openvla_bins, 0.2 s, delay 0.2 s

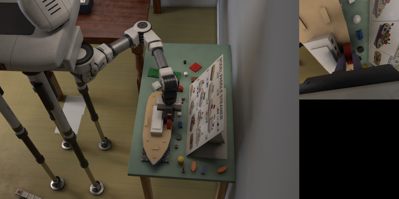R 96 92 1698, 5 74 67, 99 4 -11, 19. Base. Camera 1528, -7 -58 -81

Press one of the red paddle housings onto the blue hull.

128 127 127 128 128 128 79 128 128 128
